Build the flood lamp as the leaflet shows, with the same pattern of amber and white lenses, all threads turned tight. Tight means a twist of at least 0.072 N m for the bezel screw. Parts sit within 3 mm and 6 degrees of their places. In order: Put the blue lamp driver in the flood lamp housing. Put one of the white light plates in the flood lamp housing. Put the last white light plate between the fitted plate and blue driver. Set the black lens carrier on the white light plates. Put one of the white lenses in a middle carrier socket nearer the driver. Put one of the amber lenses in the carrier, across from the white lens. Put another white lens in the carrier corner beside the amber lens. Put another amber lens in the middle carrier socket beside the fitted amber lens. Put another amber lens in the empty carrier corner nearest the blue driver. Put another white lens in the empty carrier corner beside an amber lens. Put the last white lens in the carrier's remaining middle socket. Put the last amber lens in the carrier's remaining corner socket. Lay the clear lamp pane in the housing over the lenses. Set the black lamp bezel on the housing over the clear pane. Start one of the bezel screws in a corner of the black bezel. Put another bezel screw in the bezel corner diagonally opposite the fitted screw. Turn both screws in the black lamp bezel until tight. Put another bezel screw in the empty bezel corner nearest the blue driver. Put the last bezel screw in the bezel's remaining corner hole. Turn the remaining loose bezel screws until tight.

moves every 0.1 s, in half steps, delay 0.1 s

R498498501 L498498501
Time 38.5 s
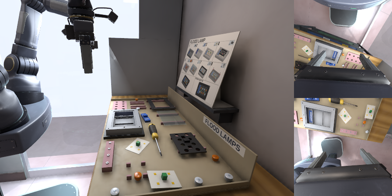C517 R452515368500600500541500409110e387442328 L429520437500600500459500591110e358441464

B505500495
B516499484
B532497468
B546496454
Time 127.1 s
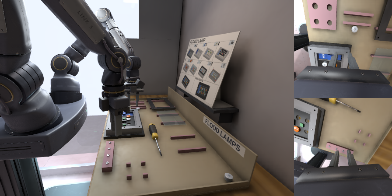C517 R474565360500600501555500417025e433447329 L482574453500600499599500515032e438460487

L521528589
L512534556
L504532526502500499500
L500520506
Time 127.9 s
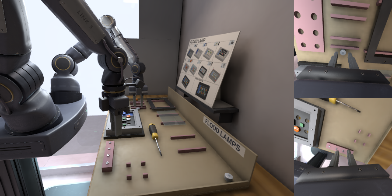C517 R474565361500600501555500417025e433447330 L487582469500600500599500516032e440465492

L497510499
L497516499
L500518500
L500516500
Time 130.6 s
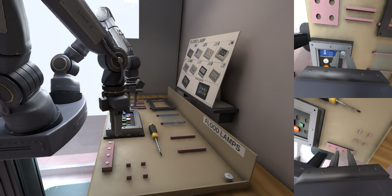C517 R474565360500600501555500417025e433447330 L478573438500600500599500516021e441458476

L472500388500502500500
L470500391
L472502395
L475512407
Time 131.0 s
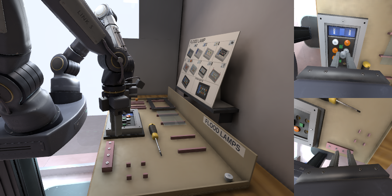C517 R474565360500600501555500417025e433447330 L472573416500600501599500515021e445459461

L479522427
L487530458
L495530483
L499520498
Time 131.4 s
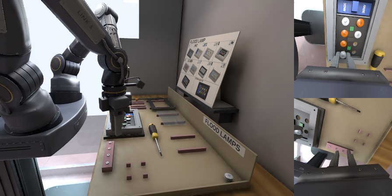C517 R474565360500600501555500417025e433447330 L469578402500600501599500515021e449462451

L498508501
hold
hold
hold
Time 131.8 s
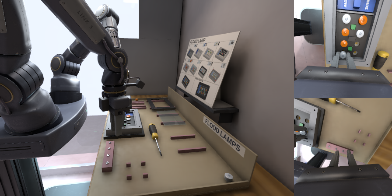C517 R474565360500600501555500417025e433447330 L469580402500600500599500515021e449463450

L499502503
L499504503
L497508503
L496508502
L498508501
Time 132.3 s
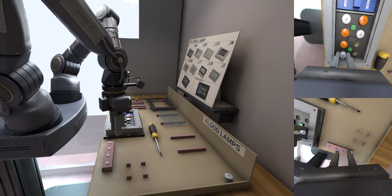C517 R474565360500600501555500417025e433447330 L469582402500600500599500515021e450463450

L498506501
L498506501
L498504501498500501504
hold
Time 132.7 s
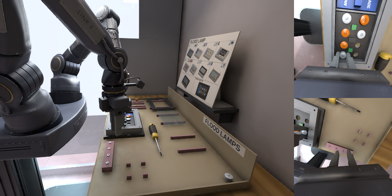C517 R474565360500600501555500417025e433447330 L469583402500600500599500515021e451464449

L498498501500500500500
hold
hold
hold
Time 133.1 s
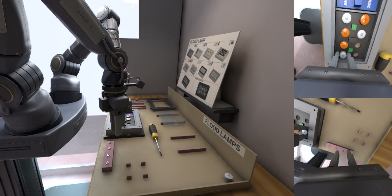C517 R474565360500600501555500417025e433447330 L469583402500600500599500515025e451464449

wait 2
R510490498498504501500 L498482501
R526482494497510499503 L497462508
R557490487498522496500 L493448531
R583506481498532494500 L489446558
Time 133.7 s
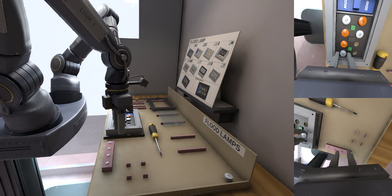C517 R480563359501600500549499413025e434447330 L468577405500600500599500515025e447461454

R600520476498540494500 L486458586
R608524473498542494500e571536505 L482472603
R608524473499542492500e570540506 L479482608
R610522472499542492500e567542509 L479484608
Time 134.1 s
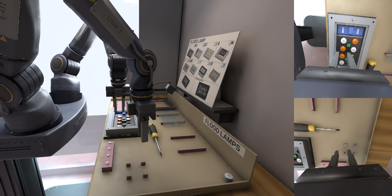C517 R505568352505600497518497402028e449454331 L465570427500600500599500515025e438454470

R608522473499542492500e564544515 L479484608
R610524472499544492500e565550517 L480484610
R610524474500544489500e563554517 L480484610
R610524472500542489500 L480484610
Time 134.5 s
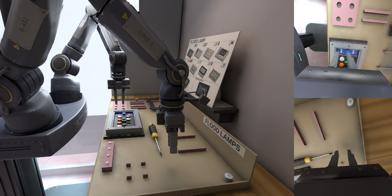C517 R525573347508600495491496401028e462464334 L462567447500600499599500515025e424450483

R610524472500542489500 L480484610
R610524472501542491500 L481484607
R606524474501542491500 L482486605
R594522477503536490500 L483490591
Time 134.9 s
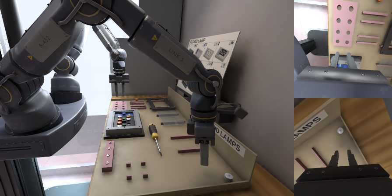C517 R548578341512599492462497408028e474478338 L459564469500600499599500515025e410448491

R570522482501528491500 L486498571
R545520488500516494500 L490506545
R519512494501508497500 L496506521
R506504498
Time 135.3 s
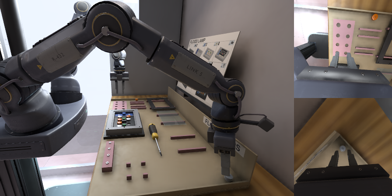C517 R558582338514599491449500414028e480489340 L457564479500600500599501515025e406448493

hold
L497498499
hold
R497502499
R496508502
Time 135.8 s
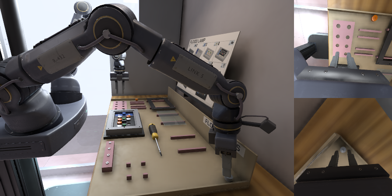C517 R558582338515599492449500414028e480489340 L457564479500600500599500515025e406448493

R496514502
R498518501499500498500
R499516498
R497512499
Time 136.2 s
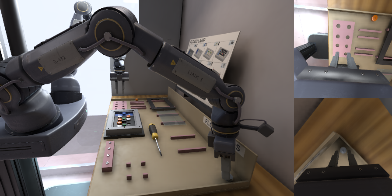C517 R558586339515598491449500414028e481490340 L457564479500600500599500515025e406448493

hold
R498500501
R498500501500500500490
hold
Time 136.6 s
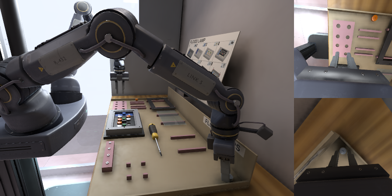C517 R558587339515598491449500414028e481491340 L457564479500600500599500515025e406448493

hold
R499498498
hold
hold
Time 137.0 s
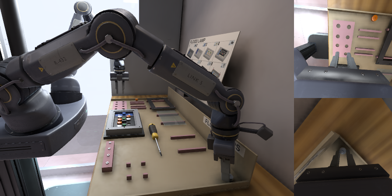C517 R558587338515598491449500414021e481491340 L457564479500600500599500515025e406448493

hold
R498482501
R494464502500496500500
R484444513499484503500
R469440526496468506500
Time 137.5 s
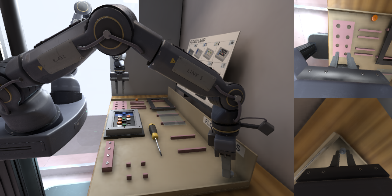C517 R557581339515599492452500412021e479487340 L457564479500600500599500515025e406448493

R453450543496446510500
R438472555495430513500
R432490560495422513500
R429496564495418513500e481472491
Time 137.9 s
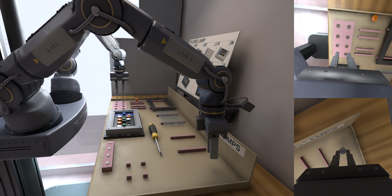C517 R545574351510599494504493400021e473477340 L457564479500600500599500515025e406448493

R428498562496418512500
R428496562497418514500
R428496562499418513500
R431498563500418511500
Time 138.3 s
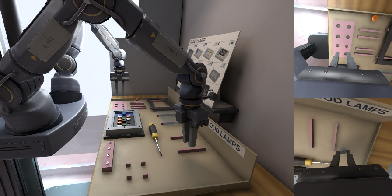C517 R532574363505600496553494416021e470472338 L457564479500600500599500515025e407447493

R430498561502418510500
R430498561502418510500
R430496561504418509500
R431496563506418508500
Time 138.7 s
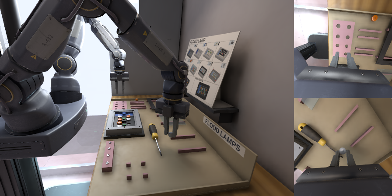C517 R518574376499600499592500460021e468469338 L457564479500600500599500515025e407447493

R430498561506420508500
R428498562507420508500
R428498562508418510500
R430496561509418507500e511514500
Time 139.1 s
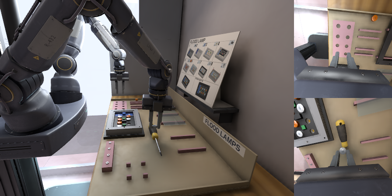C517 R504573389494600501598506517021e468469338 L457564479500600500599500515025e407447493

R431498563511418506500
R430498561513420505500
R428498562513420505500
R430500561513420505500
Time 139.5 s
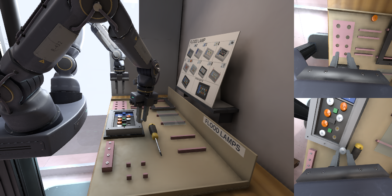C517 R490573402488599504572506569021e471472340 L457564479500600500599500515025e407447493

R440510553512430504500
R449520545512442504500
R468528526509462501500
R485530511504484500500
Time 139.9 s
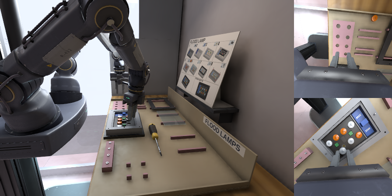C517 R480578412484599506536500593021e475477344 L457564479500600500599500515025e407447493

R496522502
R498508501500500500500
hold
hold
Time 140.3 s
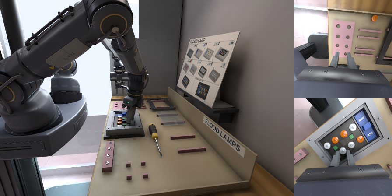C517 R480580412484598506536500593021e476479345 L457564479500600500599500515025e407447493

hold
hold
R498498496
hold
R498498496
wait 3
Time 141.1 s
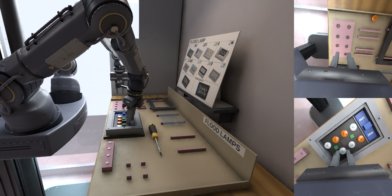C517 R480580412484598506536500593021e476479344 L457564479500600500599500515025e407447493

R500500500
R500504500
R500508500
R500510500
R499510498
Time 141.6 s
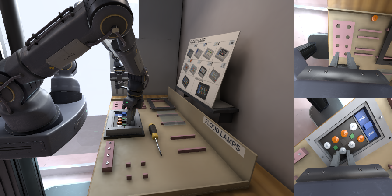C517 R480581412484598506536500593021e476480345 L457564479500600500599500515025e407447493

R499508498
R497506499
R497504499
R497502499500500500510
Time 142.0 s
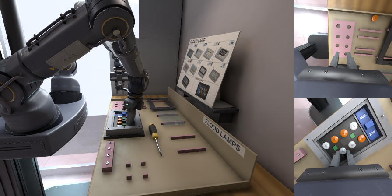C517 R480583412484598506536500593021e477480345 L457564479500600500599500515025e407447493

R497500499500500500504
hold
hold
R500500500
hold
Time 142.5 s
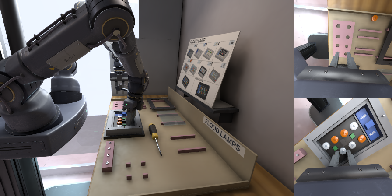C517 R480583412484598506536500593025e477480345 L457564479500600500599500515025e407447493

hold
hold
R497482499 L506492508
R498466494 L513488521500500500507
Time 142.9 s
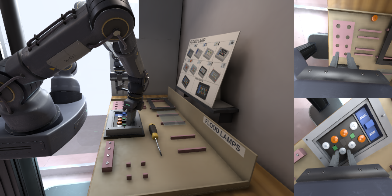C517 R480582412484598506536500593025e477480345 L458564480500600500599500515025e406447493

R503450475499508498500 L526502543
R508442451496516495500 L538522562
R513448426493526494500 L548536575
R516462407493534492500e446456438 L551542583
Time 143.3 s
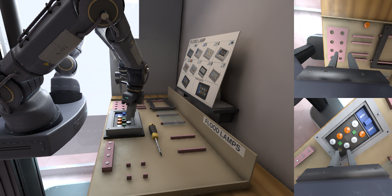C517 R482571403487599505546501589025e469471337 L466567492499600500599501515032e412452497

R517474398493536492500 L551544583
R518478397493538492500 L551544583501498497500
R518478395493538492500 L548542580
R517478398494536492500 L541538569
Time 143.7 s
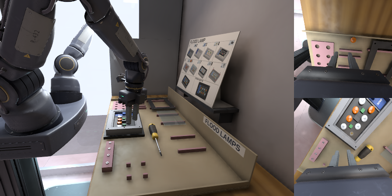C517 R486566380494600502570502571025e456462326 L477578510500600499599500516032e422461505

R515480405494534492500 L530534548
R516486413495532493500 L518528529
R510494435498524494500 L508516514
R507504458498514496500
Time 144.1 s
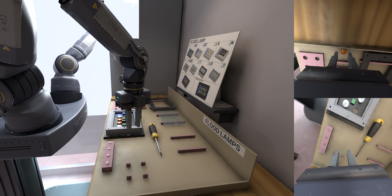C517 R488564364499600501583500556025e445457320 L481583516500600500599500516032e427468509

R501504480
R501502491499502498500
hold
hold
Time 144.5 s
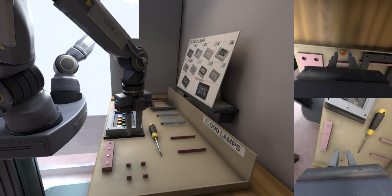C517 R489564362500600500584500555025e444457320 L481583516500600500599500516032e427468509

R498498501
hold
R498498501 L499498498
R498498501
L498498496
R498500501
hold
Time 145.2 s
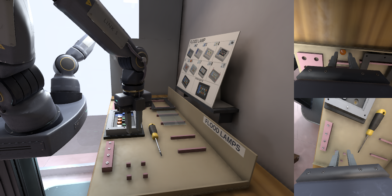C517 R489564363500600500584500555025e444457320 L481583515500600500599500516032e427468509

L498498501
L498500501
L498506501
L499514498
L499518498
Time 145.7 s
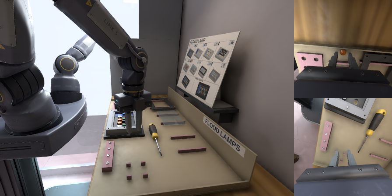C517 R489564363500600500584500555025e444457320 L481584516500600500599500516032e427468509

L497518499
L498514501
L498510501
hold
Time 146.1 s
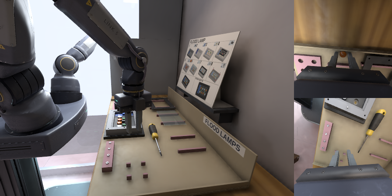C517 R489564363500600500584500555025e444457320 L481587516500600500599500516032e429470510

hold
hold
L497498499500500500486
hold
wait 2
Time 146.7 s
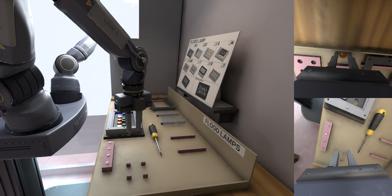C517 R489564363500600500584500555025e444457320 L481587516500600500599500516021e429470510

hold
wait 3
L499484498
L498468496
L498448486
